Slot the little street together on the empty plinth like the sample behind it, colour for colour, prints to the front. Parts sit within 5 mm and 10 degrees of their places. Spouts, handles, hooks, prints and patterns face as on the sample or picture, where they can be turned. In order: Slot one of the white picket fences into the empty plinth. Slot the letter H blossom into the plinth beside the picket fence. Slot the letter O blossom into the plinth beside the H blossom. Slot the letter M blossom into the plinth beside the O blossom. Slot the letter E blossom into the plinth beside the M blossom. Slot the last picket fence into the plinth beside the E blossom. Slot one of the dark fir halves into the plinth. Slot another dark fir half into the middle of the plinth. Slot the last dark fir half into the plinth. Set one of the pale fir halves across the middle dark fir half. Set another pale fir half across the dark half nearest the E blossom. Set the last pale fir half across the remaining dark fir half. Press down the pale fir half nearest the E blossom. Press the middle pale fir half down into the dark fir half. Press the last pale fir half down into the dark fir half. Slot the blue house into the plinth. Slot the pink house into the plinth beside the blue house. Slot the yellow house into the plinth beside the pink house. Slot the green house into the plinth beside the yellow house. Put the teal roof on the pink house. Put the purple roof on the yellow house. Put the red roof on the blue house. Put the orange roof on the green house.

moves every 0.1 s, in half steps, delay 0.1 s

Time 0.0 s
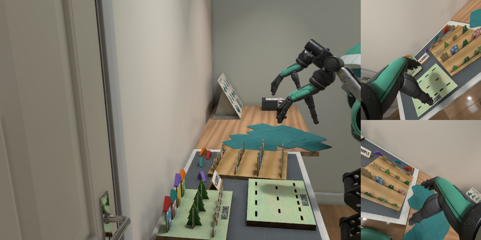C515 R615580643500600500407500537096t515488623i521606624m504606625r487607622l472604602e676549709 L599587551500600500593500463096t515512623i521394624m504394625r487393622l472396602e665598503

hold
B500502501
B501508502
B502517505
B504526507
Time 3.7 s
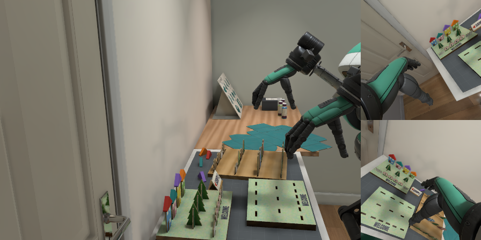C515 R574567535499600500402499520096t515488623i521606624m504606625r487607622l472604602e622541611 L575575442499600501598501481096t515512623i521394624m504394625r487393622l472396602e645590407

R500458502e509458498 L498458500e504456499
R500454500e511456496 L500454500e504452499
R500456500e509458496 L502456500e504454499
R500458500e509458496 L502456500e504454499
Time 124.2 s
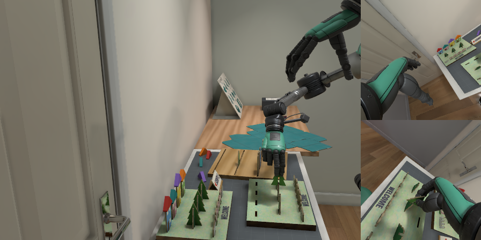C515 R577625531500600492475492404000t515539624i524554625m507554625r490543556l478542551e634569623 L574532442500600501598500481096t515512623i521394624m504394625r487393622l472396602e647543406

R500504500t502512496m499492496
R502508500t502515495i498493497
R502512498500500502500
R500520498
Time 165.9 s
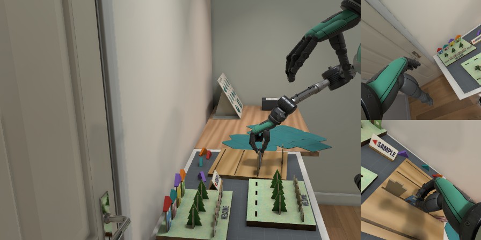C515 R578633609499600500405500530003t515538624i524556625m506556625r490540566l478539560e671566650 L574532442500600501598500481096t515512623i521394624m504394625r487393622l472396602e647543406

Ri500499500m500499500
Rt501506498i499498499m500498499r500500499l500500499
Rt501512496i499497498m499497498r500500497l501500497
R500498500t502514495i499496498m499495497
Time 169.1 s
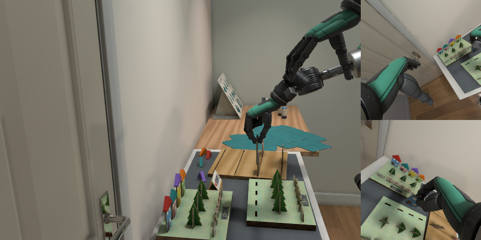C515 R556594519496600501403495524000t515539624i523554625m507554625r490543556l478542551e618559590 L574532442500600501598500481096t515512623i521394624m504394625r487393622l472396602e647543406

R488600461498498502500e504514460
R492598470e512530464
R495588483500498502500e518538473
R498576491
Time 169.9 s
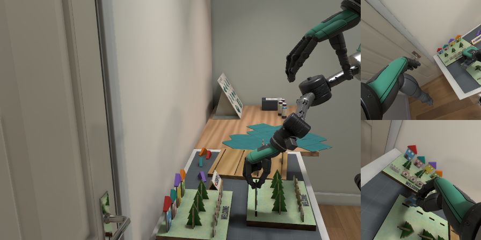C515 R553625507494600501403494522000t515539624i523554625m507554625r490543556l478542551e621566576 L574532442500600501598500481096t515512623i521394624m504394625r487393622l472396602e647543406

R500500500
hold
hold
R500506498500498500500
R500512498498496500500
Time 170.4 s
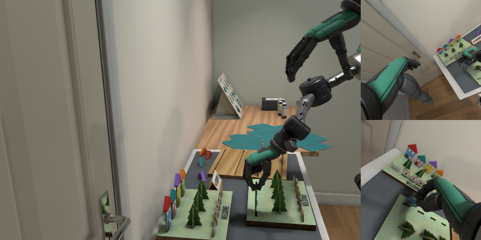C515 R553626508494600500403494523000t515539624i523554625m507554625r490543556l478542551e622567577 L574532442500600501598500481096t515512623i521394624m504394625r487393622l472396602e647543406

R500514498498496500500
R500510500498496500500
R500510498
R500510500
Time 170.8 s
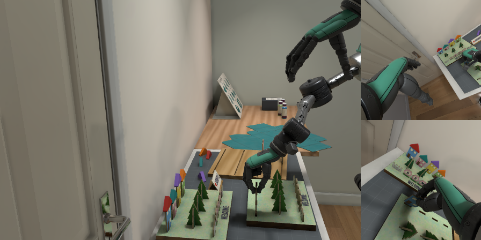C515 R553629507494600499402494520000t515539624i523554625m507554625r490543556l478542551e622568577 L574532442500600501598500481096t515512623i521394624m504394625r487393622l472396602e647543406

R500510500
R500510500t500511496
hold
hold
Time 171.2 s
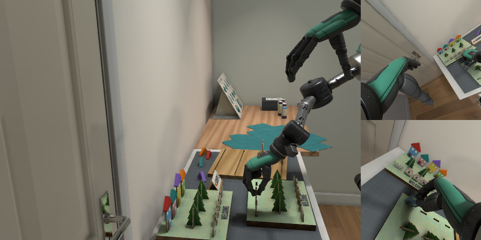C515 R553631507494600499402494520000t515540624i523554625m507554625r490543556l478542551e623569576 L574532442500600501598500481096t515512623i521394624m504394625r487393622l472396602e647543406

hold
R500506500500502502500t501514495i499492497m499493496
R502510500t501515494m499492496
R502512500
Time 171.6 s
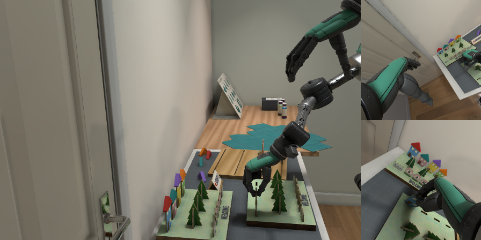C515 R553631507493600499402494520000t515540624i524554625m506554625r490543556l478542551e623569576 L574532442500600501598500481096t515512623i521394624m504394625r487393622l472396602e647543406

R500512502
hold
hold
hold
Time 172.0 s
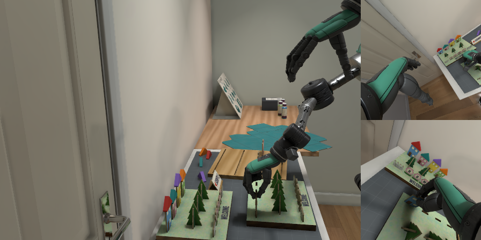C515 R553633507493600499402494520000t515540624i524553625m506554625r490543556l478542551e623570576 L574532442500600501598501481096t515512623i521394624m504394625r487393622l472396602e647543406

R502502500t501508497i499496498m500496498
Rt501500500i500499500m500499500
R500500500t500499500i500501500m500501500
Rt500499500i500502500m500502500
Rt500499500i500503500m500503500
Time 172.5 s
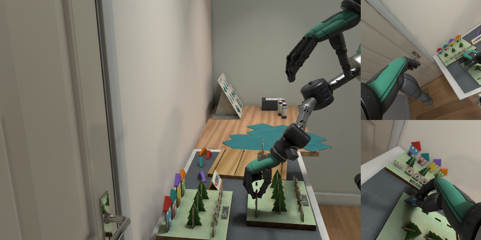C515 R553633507493600499402494520002t515537624i524554625m506555625r490543556l478542551e623570576 L574532442500600501598500481096t515512623i521394624m504394625r487393622l472396602e647543406

Rt500498500i500503500m500503500
Rt500494500i500506500m500506500r500498504l500499503
Rt500495500r500499503
R500494500r500498507l501498506
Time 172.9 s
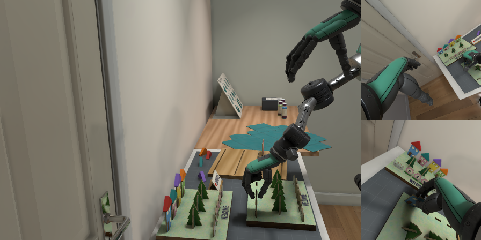C515 R553633507493600499402494520010t515534624i524559625m506559625r490542558l478541552e623570576 L574532442500600501598500481096t515512623i521394624m504394625r487393622l472396602e647543406

R502482500i499502500l500499503
R503472507r500500504l500500503
R503466515r500500502l500500502
R507468534r500500502
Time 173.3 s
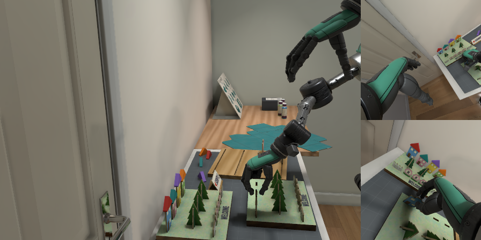C515 R554629508493600499402494520015t515532624i523562625m506562625r490541563l478540557e623569577 L574532442500600501598500481096t515512623i521394624m504394625r487393622l472396602e647543406

R515476558498502500500e494494570
R522482580498502498500r500500502l501500501
R525486597
R527488606500502498500
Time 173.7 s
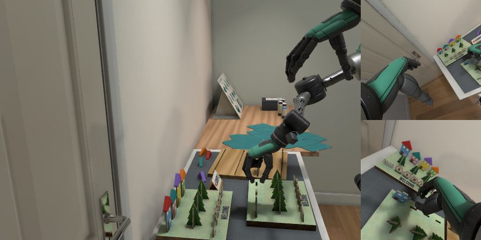C515 R557624520493600498402494521015t515532624i523562625m506562625r490541566l478540558e622568590 L574532442500600501598500481096t515512623i521394624m504394625r487393622l472396602e647544406

R528490610r500499500l500499501e526492603
R529492608501502496500e530486600
R528492610501502496500e537486597
R530496610e546488593
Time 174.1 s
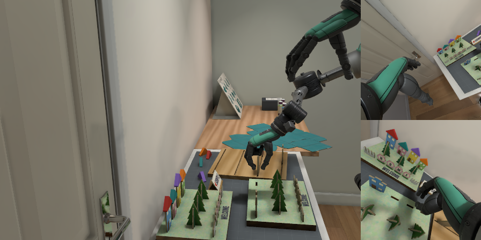C515 R562622542494600498403495522015t515532624i523562625m506562625r490540566l478539559e627567612 L574532442500600501598501481096t515512623i521394624m504394625r487393622l472396602e647543406

R530494610500502498500e553484591
R529496608500502498500e558480585
R529498608501504496500e562480578
R529498608e566476575
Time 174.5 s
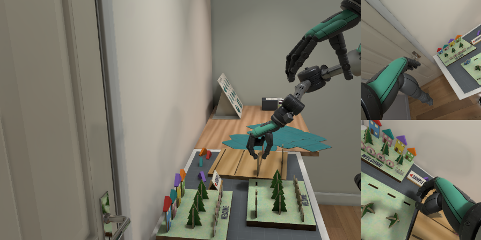C515 R568621564495600498403496524015t515532624i523562625m506562625r490540566l478539560e637564631 L574532442500600501598500481096t515512623i521394624m504394625r487393622l472396602e647543406

R528498610500502498500e571472570
R528500610500502498500e575472562
R528498610e579470555
R529500608500502498500e578468549
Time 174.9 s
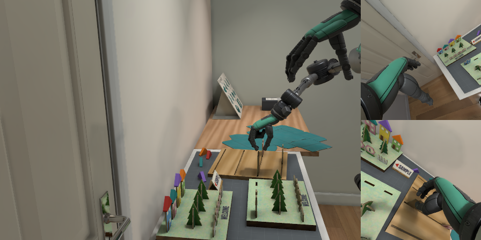C515 R574621587496600499403497525015t515532624i523562625m506562625r490540566l478539560e651558645 L574532442500600501598500481096t515512623i521394624m504394625r487393622l472396602e647543406

R529502608500502498500e577466542
R529502608500502498500
R529502608500502498500
R529506608500504498500
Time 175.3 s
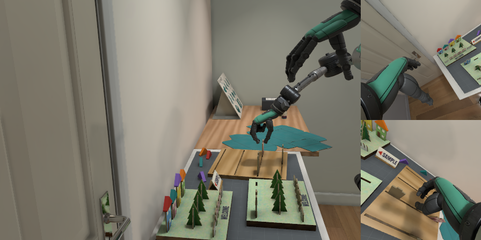C515 R580621609497600499404498527015t515532624i523562625m506562625r490540566l478539560e667552654 L574532442500600501598500481096t515512623i521394624m504394625r487393622l472396602e647544406

R528508610
R527510608500502498500
R528512604500502498500
R524516591
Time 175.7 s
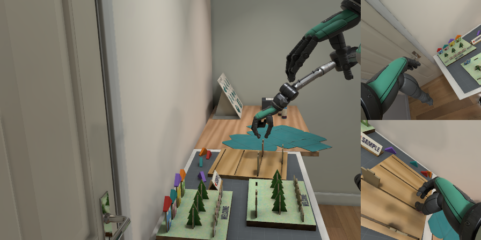C515 R585623628498600499404499528015t515532624i523562625m506562625r490540566l478539560e681546658 L574532442500600501598500481096t515512623i521394624m504394625r487393622l472396602e647543406

R519518575500502500500
R515520554
R509522535
R505518517
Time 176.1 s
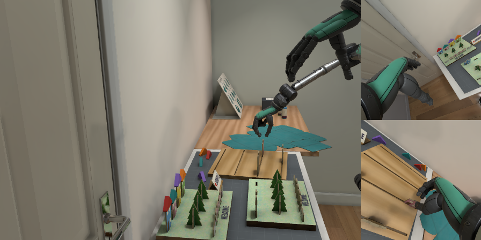C515 R589626644499600499404499529015t515532624i523562625m506562625r490540566l478539560e688543658 L574532442500600501598500481096t515512623i521394624m504394625r487393622l472396602e647544406

hold
hold
hold
R498508500500502498500
R498520500
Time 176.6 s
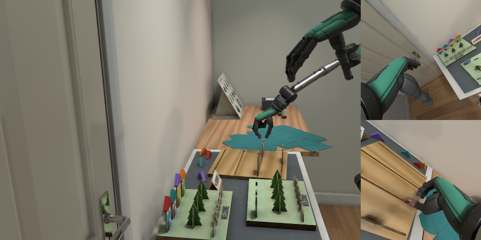C515 R589629646499600499404499529015t515532624i523562625m506562625r490540566l478539560e688544658 L574532442500600501598500481096t515512623i521394624m504394625r487393622l472396602e647543406

R498530500
R498530500t500502500i500498500m500498500
R500524500t500504500i500496500m500496500
R500518500i500496500
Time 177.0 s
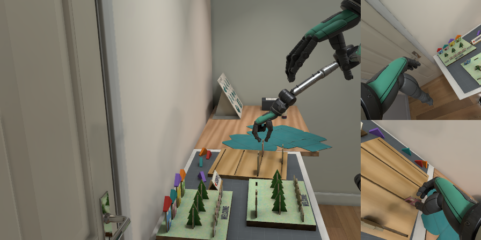C515 R589634646500600499405500530015t515532624i523562625m506561625r490540566l478539560e686546658 L574532442500600501598500481096t515512623i521394624m504394625r487393622l472396602e647543406

R500510500t500504500i500496500m500496500
Rt500504500i500496500m500496500
Ri500495500m500496500
Rt500504500i500495500m500496500
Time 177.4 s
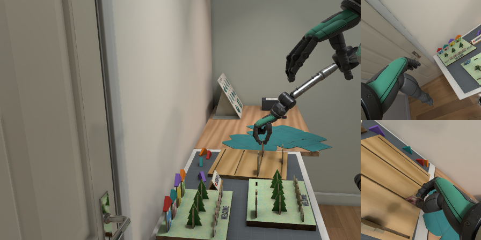C515 R589636646500600499405500530006t515536624i523557625m506557625r490540566l478539560e685547658 L574532442500600501598500481096t515512623i521394624m504394625r487393622l472396602e647543406

Rt500499500i500495500m500495500
Rt501503499i500499499m500499499
Rt501509497i499498498m500498498r500501498l501500498
Rt502515495i499497498m499497498r500500497
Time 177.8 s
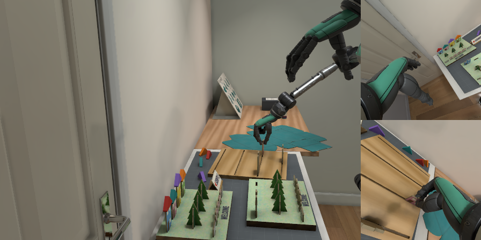C515 R589636646500600499405500530002t515536625i524553626m507553625r490540566l478539560e685547658 L574532442500600501598500481096t515512623i521394624m504394625r487393622l472396602e647543406

R500498500i499495498m499496498l501501497
R500486500t501512496i499494498m499495498r500500497
R500472500t501511496m500494497r500500497l501500497
R501456496r500500497l500500498
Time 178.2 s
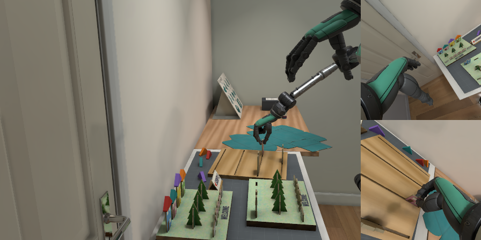C515 R589635646500600499405500530000t515539624i524554625m506554625r490540563l479540557e685546658 L574532442500600501598500481096t515512623i521394624m504394625r487393622l472396602e647543406

R498444489r500500497l500500498
R493432474500498500500r500500497l500500498
R487424454500498502500
R480426429500498502500r500501498l500501498
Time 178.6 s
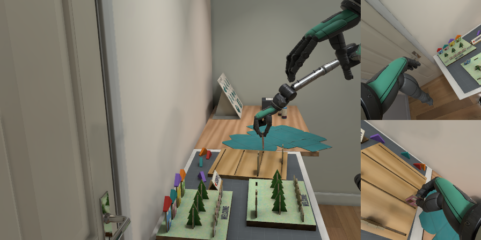C515 R588625644499600500405500530000t515539624i524554625m507554625r490540559l479540554e688543658 L574532442500600501598500481096t515512623i521394624m504394625r487393622l472396602e647543406

R475436411e469500500
R472450398500498500500e449504498
R471460394502498500500r499501499l500501499e436514493
R471472392502498500500e431522490
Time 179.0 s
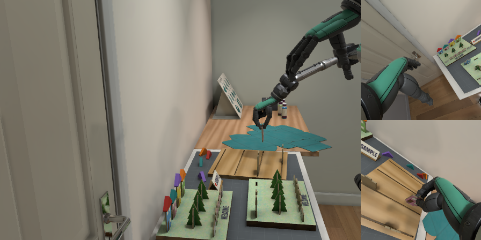C515 R585613630498600500404499529000t515539624i524554625m507554625r491541557l479541552e683543658 L574532442500600501598500481096t515512623i521394624m504394625r487393622l472396602e647543406

R470480390500498500500e422524484
R470486388500496502500r500501499e413526474
R470492388e411526467
R470498388e408528459
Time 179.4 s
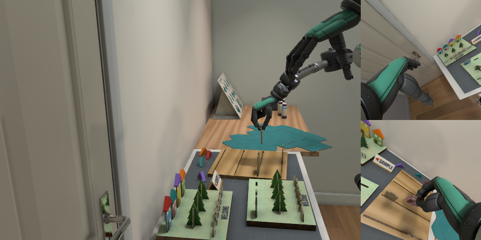C515 R578607605498600500404498527000t515539624i524554625m507554625r490542557l478541551e667547655 L574532442500600501598500481096t515512623i521394624m504394625r487393622l472396602e647543406

R470500388500498502500e407528448
R470504386e410528443
R470508388502498502500e412526433
R470512390502498502500e419526426
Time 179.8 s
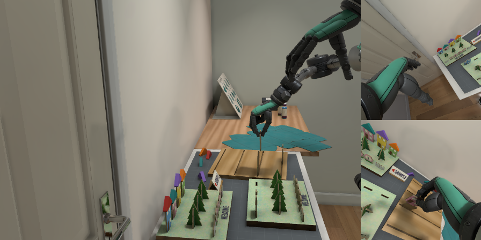C515 R572607582497600500403497526000t515539624i524554625m507554625r490542556l478541551e648553645 L574532442500600501598500481096t515512623i521394624m504394625r487393622l472396602e647543406

R470514390e426524422
R472522390500498502500e433524417
R474526390500498502500e440524412
R473530392500498502500e450524408
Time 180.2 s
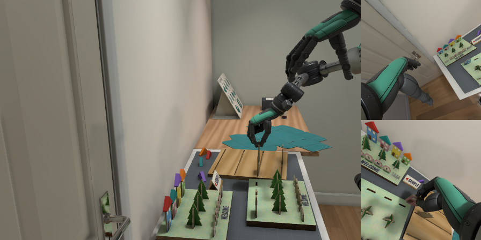C515 R566610559496600501403496525000t515539624i524554625m507554625r490542556l478541551e633558629 L574532442500600501598500481096t515512623i521394624m504394625r487393622l472396602e647543406

R473534394500498502500e457524403
R473544401500498502500e466524405
R476550409499498504500e478524410
R482552429500498502500
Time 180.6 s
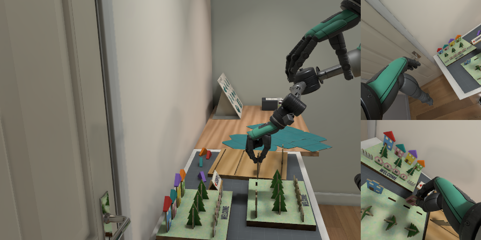C515 R561616540495600501403495524000t515539624i524554625m507554625r490542556l478541551e624563609 L574532442500600501598500481096t515512623i521394624m504394625r487393622l472396602e647543406

R488552451500498502500
R493544474
R496534489
R498518500500500502500
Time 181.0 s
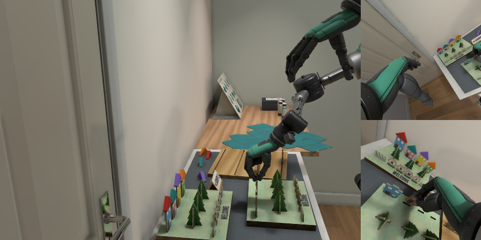C515 R558628526495600501403495522000t515539624i524554625m507554625r490542556l478541551e622567596 L574532442500600501598500481096t515512623i521394624m504394625r487393622l472396602e647543406

hold
hold
hold
R500504500
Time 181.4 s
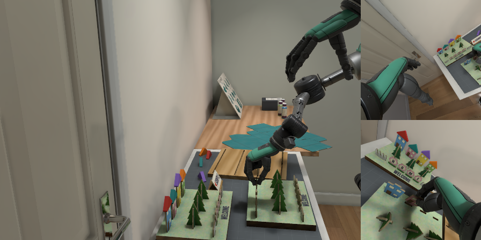C515 R557630526494600501403494522000t515539624i524554625m507554625r490542556l478541551e623568596 L574532442500600501598500481096t515512623i521394624m504394625r487393622l472396602e647543406

R498510500502500498500
R498510500
R500508500
R500508500
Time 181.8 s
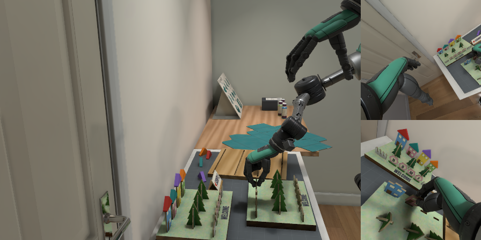C515 R557632526494600502403494522000t515539624i524554625m507554625r490542556l478541551e623569595 L574532442500600501598500481096t515512623i521394624m504394625r487393622l472396602e647543406

R500512500
R500514500
R502516500
R502516500
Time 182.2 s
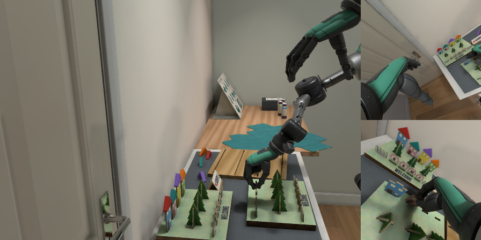C515 R557634526494600502403494522000t515539624i524554625m507554625r490542556l478541551e623570594 L574532442500600501598500481096t515512623i521394624m504394625r487393622l472396602e647543406

R500516500
hold
hold
hold
